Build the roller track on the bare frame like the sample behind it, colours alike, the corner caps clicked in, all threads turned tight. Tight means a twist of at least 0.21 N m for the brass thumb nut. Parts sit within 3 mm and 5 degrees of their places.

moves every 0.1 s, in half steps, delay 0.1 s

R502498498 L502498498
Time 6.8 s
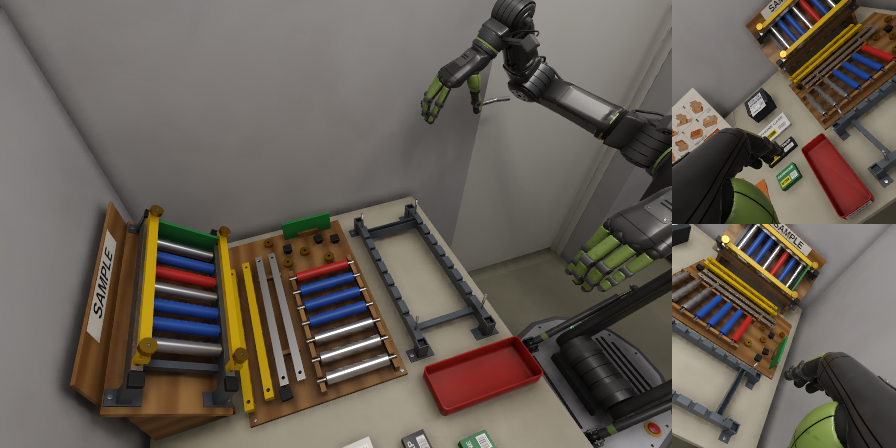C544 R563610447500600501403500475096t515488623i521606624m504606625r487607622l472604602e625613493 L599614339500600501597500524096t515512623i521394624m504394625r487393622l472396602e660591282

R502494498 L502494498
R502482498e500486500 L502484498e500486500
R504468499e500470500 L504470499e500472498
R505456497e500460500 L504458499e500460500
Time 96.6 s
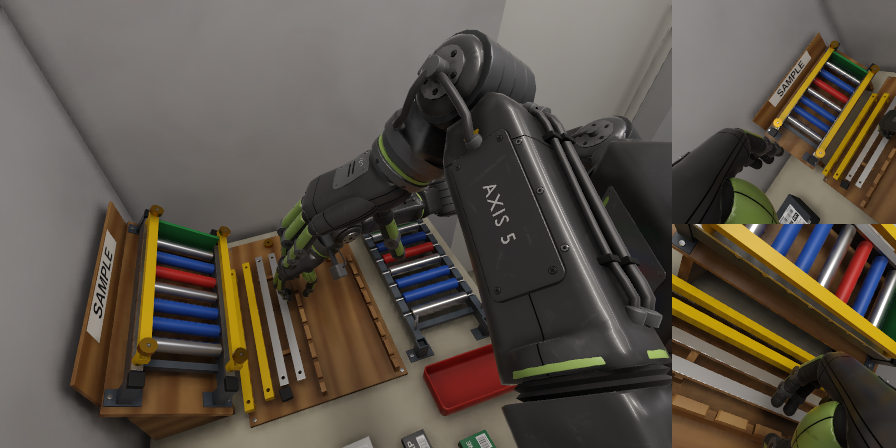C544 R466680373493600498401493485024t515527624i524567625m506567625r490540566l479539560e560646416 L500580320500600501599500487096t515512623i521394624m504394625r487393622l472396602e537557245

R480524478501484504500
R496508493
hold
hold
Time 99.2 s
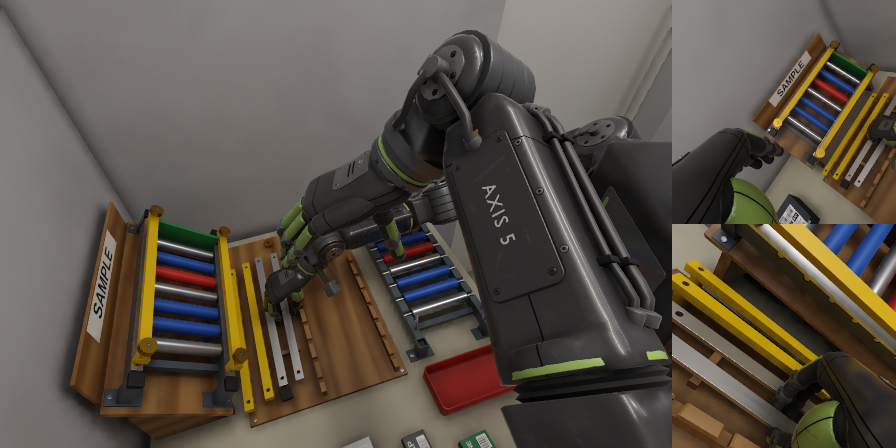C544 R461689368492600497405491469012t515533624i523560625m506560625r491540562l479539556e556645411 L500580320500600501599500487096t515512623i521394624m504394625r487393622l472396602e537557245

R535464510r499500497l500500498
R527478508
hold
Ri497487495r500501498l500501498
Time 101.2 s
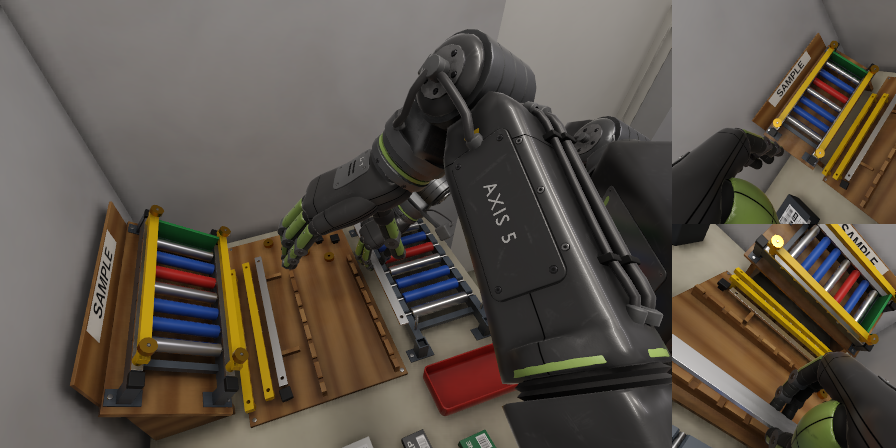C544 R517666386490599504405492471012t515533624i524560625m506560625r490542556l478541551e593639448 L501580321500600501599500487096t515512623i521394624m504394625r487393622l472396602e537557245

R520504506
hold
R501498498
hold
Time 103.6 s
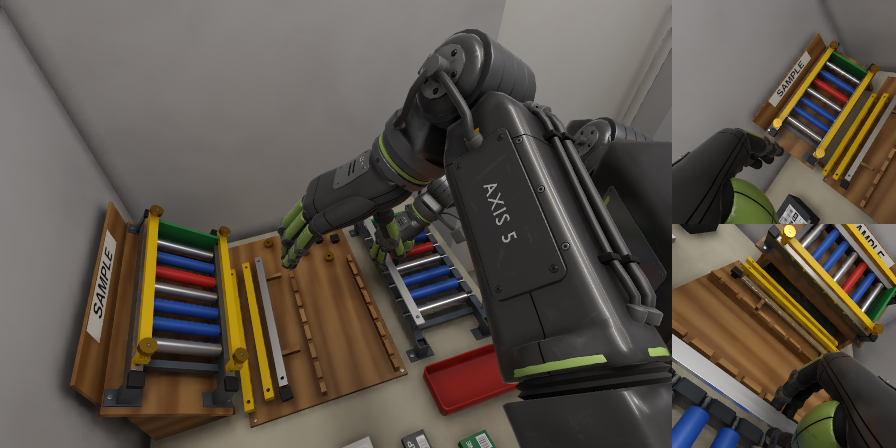C544 R523671388491599505405493470012t515533624i524560625m507560625r490542556l478541551e600638451 L500580321500600501599500487096t515512623i521394624m504394625r487393622l472396602e537557245

R501500498498500500500
R504502499496502499500
R502500500
hold
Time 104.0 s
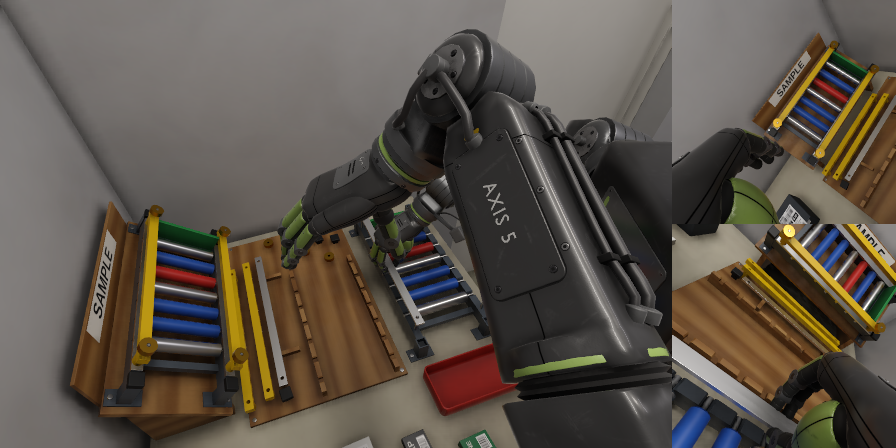C544 R523672388491600503405493470012t515533624i524560625m507560625r490542556l478541551e601637451 L500580321500600501599500487096t515512623i521394624m504394625r487393622l472396602e537557245

hold
hold
R501500498504500501500
R501504498506500501500m499487494r499501500
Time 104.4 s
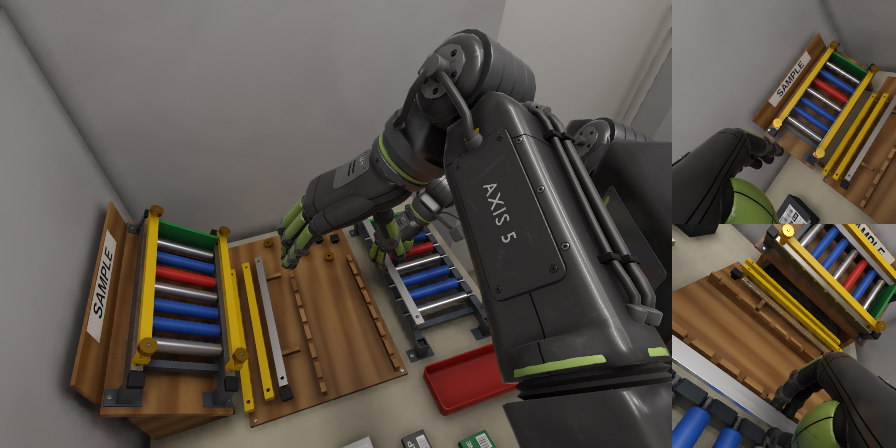C544 R523672388491600503405493471012t515533624i524560625m507560625r490542556l478541551e601637451 L500580321500600501599500487096t515512623i521394624m504394625r487393622l472396602e537557245

R501506496504500501500
R500506498
R504504499502500500500
R508502498
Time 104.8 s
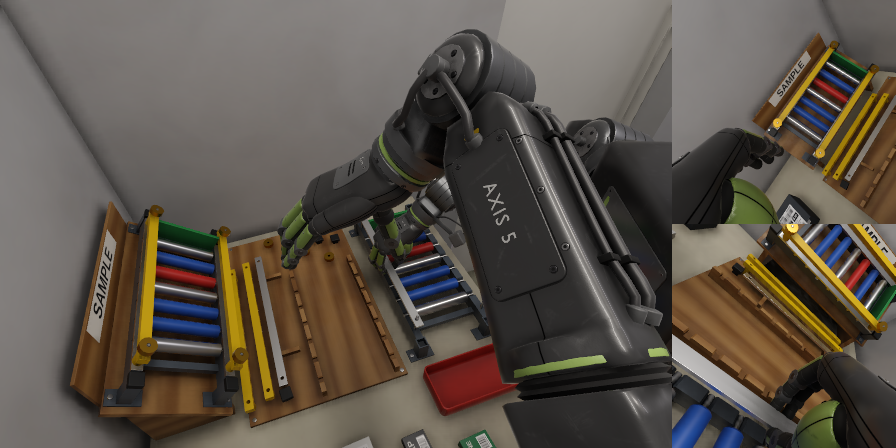C544 R523674388491599505405493470012t515533624i524560625m506560625r489543556l478541551e600639450 L500580321500600501599500487096t515512623i521394624m504394625r487393622l472396602e537557245

R503504497500500500500
R498506500498500500500
R502504500
R506502499498500500500
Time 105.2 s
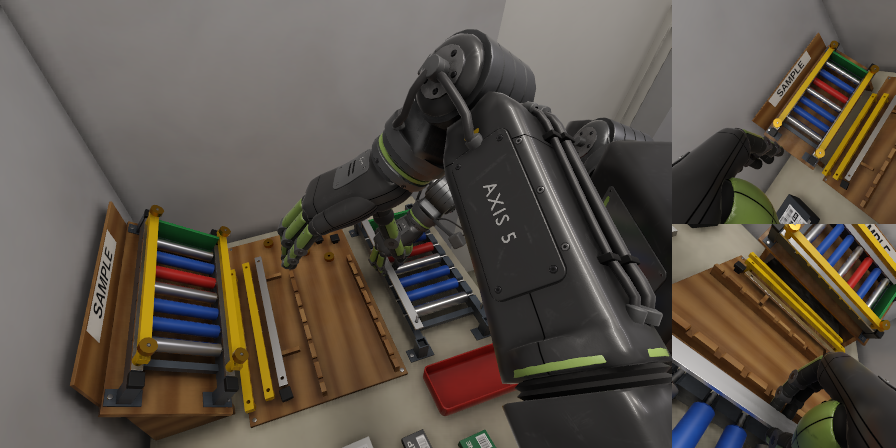C544 R523675388491599505405493470012t515533624i524560625m506560625r489543556l478541551e601639450 L500580321500600501599500487096t515512623i521394624m504394625r487393622l472396602e537557245

R504502499498500499500
R500504500
hold
hold
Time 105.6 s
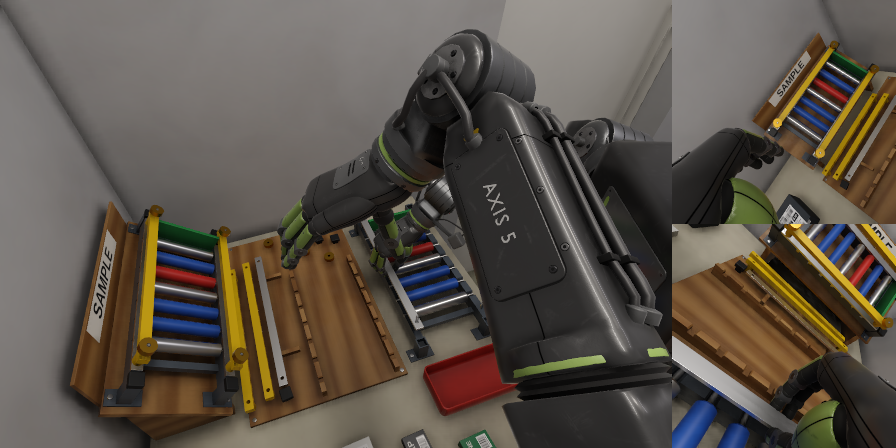C544 R523676388492600504405493470012t515533624i524560625m506560625r489543556l478541551e601639450 L500580321500600501599500487096t515512623i521394624m504394625r487393622l472396602e537557245

hold
R501504498
R500512498498500500500
R500514498
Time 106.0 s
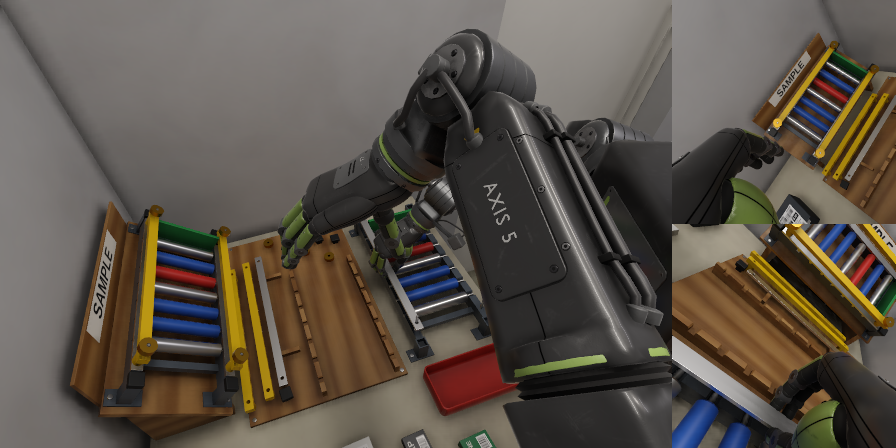C544 R523677388492600504405493470012t515533624i524560625m506560625r489543556l478541551e602639450 L500580321500600501599500487096t515512623i521394624m504394625r487393622l472396602e537557245

R501516498
R503516497
R501514498
R501508498
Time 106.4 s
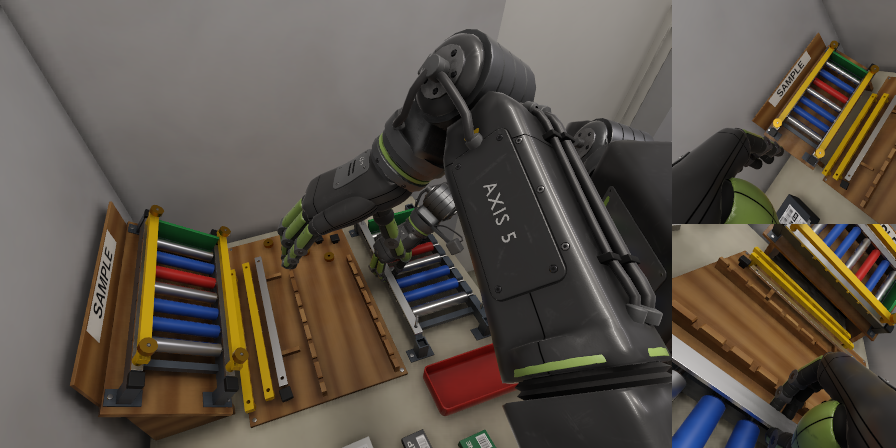C544 R523681388492600503405493470012t515533624i524560625m506560625r489543556l478541551e603641449 L500580321500600501599500487096t515512623i521394624m504394625r487393622l472396602e537557245

hold
R502498500
hold
Rt502519493i499491497m499490495
Rt501507498i500497499m500497499
Rt500499500i500501500m500501500
Rt500497500i499503500m500503500
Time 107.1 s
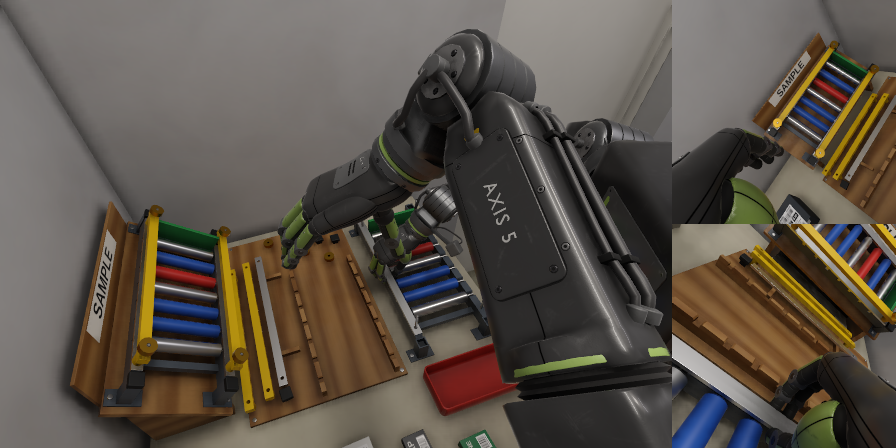C544 R523682388492600503405493470013t515532624i524560625m506560625r489543556l478541551e603641449 L500580321500600501599500487096t515512623i521394624m504394625r487393622l472396602e537557245

Rt500496500i500505500m500505500
Rt500492500i500509500m500509500r500498503l500499504
Rt500494500i500507500m500507500r500498506l500499503
Ri500504500m500504500r500499504l501498506
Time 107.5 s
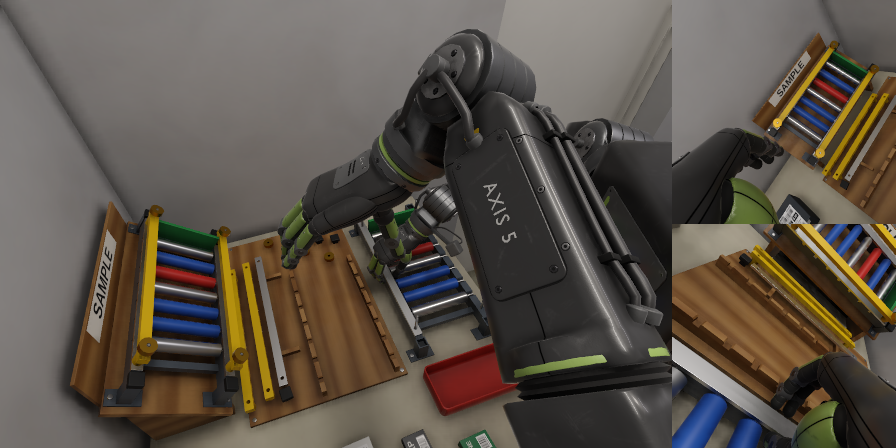C544 R523682388492600503405493470024t515527624i524566625m506566625r490542557l478541551e603641449 L500580321500600501599500487096t515512623i521394624m504394625r487393622l472396602e537557245

Rr500500502l501500503
Rr500500502l500500503
Rl500500502
Rr500500502
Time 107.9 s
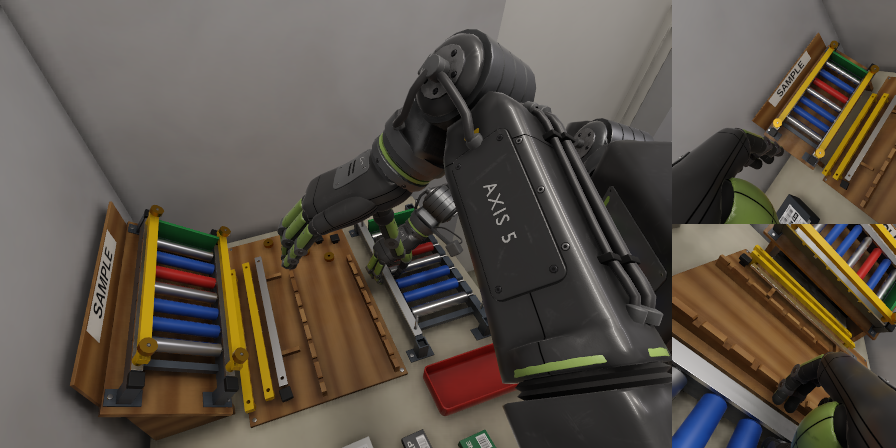C544 R523682388492600503405493470032t515523624i524570625m506570625r490541562l478540557e603641449 L500580321500600501599500487096t515512623i521394624m504394625r487393622l472396602e537557245

R500494500r500500502l501500502
R495474505500504500500r500500502
R485460514500512500500r500500502l501500501
R461470534500534500500l500499501
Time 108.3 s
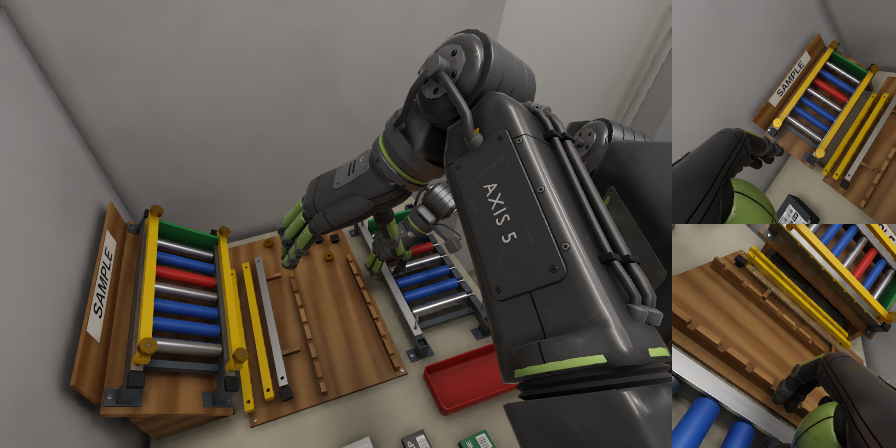C544 R522680389492600503404493472032t515523624i524570625m506570625r490541564l479540559e602640449 L500580321500600501599500487096t515512623i521394624m504394625r487393622l472396602e537557245

R441492553498554500500r500499501
R431500564499564502500
R431502564499566502500
R431502564499566502500
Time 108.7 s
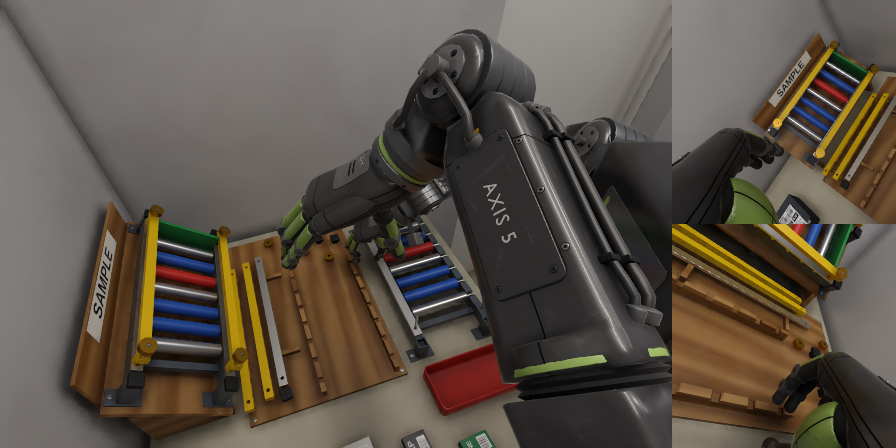C544 R508677401493600504401493513032t515523624i524570625m506570625r490540566l478539560e596645445 L500580321500600501599500487096t515512623i521394624m504394625r487393622l472396602e537557245

R431502564501566504500e440520457
R431502564501566504500
R431502564501566504500
R431502564501566504500
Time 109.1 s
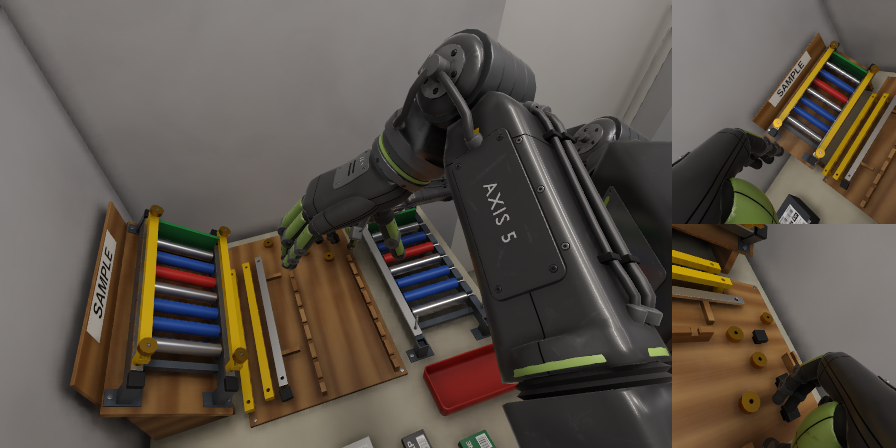C544 R493679415494600506420492559032t515523624i524570625m506570625r490540566l478539560e584650435 L500580321500600501599500487096t515512623i521394624m504394625r487393622l472396602e537557245

R433504563501564504500
R445516552503556503500
R459524536502544501500
R480518519502524501500
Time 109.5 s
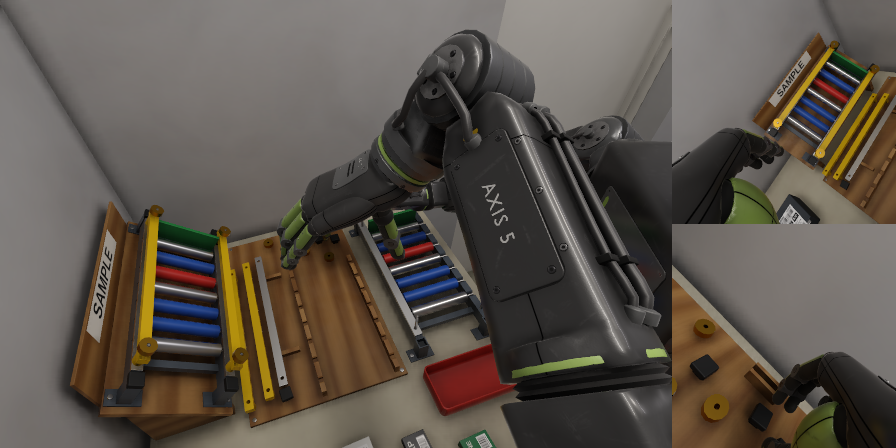C544 R479682428496600509453491588032t515523624i524570625m506570625r490540566l478539560e568649423 L500580321500600501599500487096t515512623i521394624m504394625r487393622l472396602e537557245

hold
hold
R502496500500500502500
R502498500
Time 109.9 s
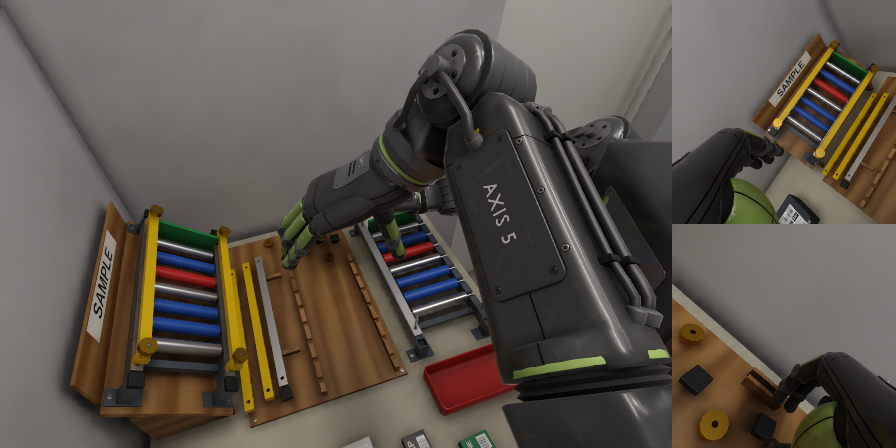C544 R478683429496599510459490591032t515523624i524570625m506570625r490540566l478539560e565648420 L501580321500600501599500487096t515512623i521394624m504394625r487393622l472396602e537557245

R502496500500498500500
R502480500500488500500
R502464500500474498500
R502472501497450497500e528488549
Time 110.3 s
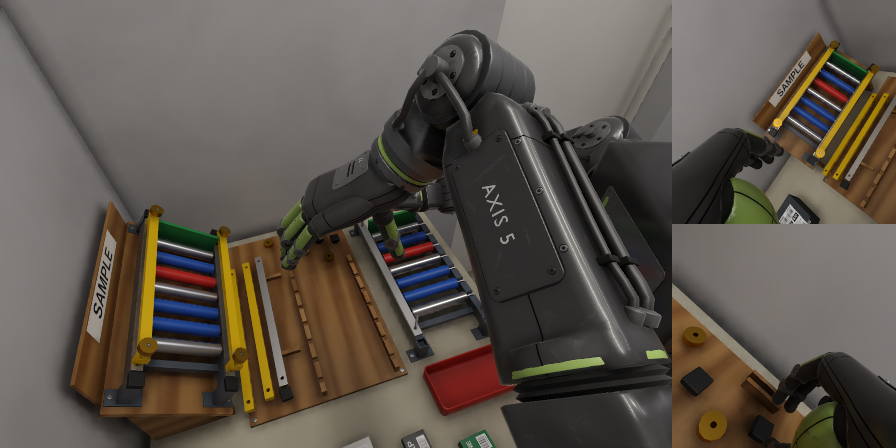C544 R477681429495599509454490588032t515523624i524570625m506570625r490540566l478539560e565648421 L500580320500600501599500487096t515512623i521394624m504394625r487393622l472396602e537557245

R501488504495430497500e543486562
R503500503495422497500e547484559
R502506501495422497500
R500508502497420497500
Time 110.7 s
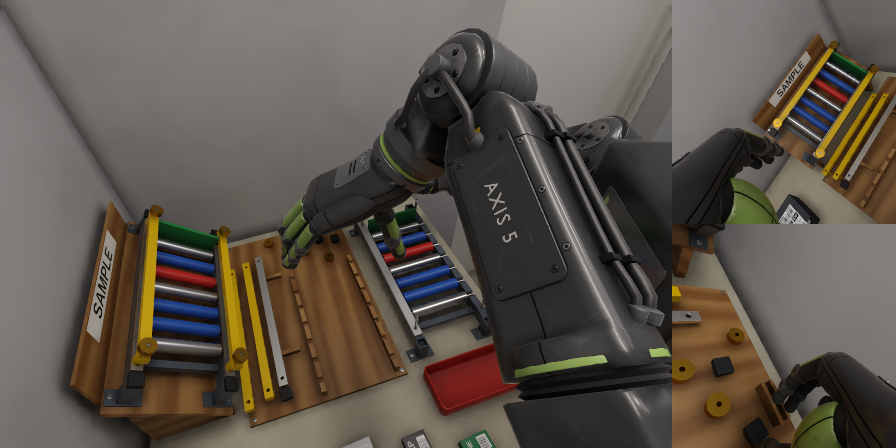C544 R478679430495600505420493560032t515523624i524570625m506570625r490540566l478539560e573645433 L501579321500600501599500487096t515512623i521394624m504394625r487393622l472396602e537557245

R500508502499420496500
R500506500499420496500
R500506500499420494500
R500508500499424496500
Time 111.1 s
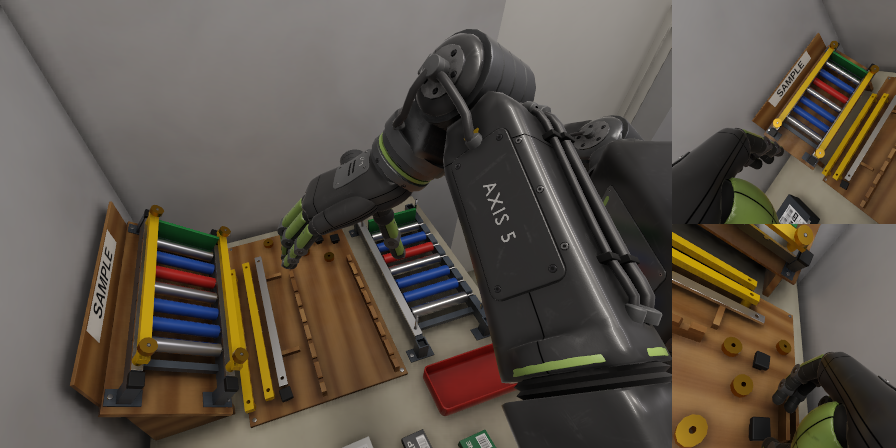C544 R478682430498600501400498496032t515523624i524570625m506570625r490540566l478539560e578640441 L500580321500600501599500487096t515512623i521394624m504394625r487393622l472396602e537557245

R500510498500432498500
R501508498500458498500
hold
hold
